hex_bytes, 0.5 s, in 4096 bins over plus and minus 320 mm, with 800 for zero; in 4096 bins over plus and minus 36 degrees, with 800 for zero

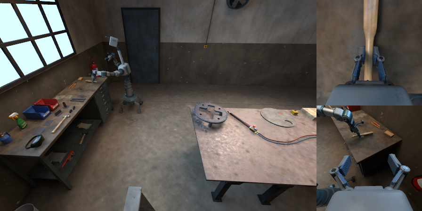R -1107 893 2824, -54 38 -75, -82 -6 56, 96. L -1296 1169 2372, -38 92 -4, 23 14 96, 19. Base. Camera 1333, 0 60 80, 100 0 0

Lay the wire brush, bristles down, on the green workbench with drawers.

8007FF7FE8008008000007EE808828800800800FEB800800800
